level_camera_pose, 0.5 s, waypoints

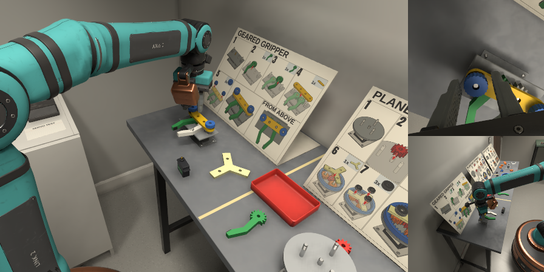R -21 480 782, 0 100 0, 96 -1 -28, 40. Camera 568, 2 61 79, 100 -3 0
R495620446500600500596499472040

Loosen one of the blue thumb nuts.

R495620445500600500596500473024
